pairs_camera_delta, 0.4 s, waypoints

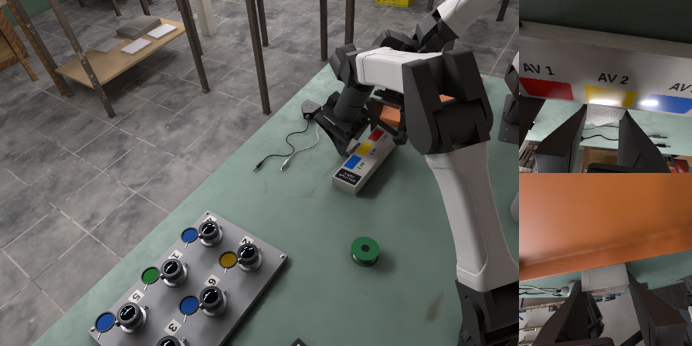R 309 -93 926, -34 92 19, 77 39 -51, 60. L 217 -65 927, -12 49 86, -70 58 -42, 46. Camera 658, -14 -69 -71

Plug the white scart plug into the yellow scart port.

R: position x=+0 y=+0 z=+0 rotation rx=+0.3 ry=-0.3 rz=+0.2 grip=-10 | L: position x=+4 y=-7 z=-2 grip=-10
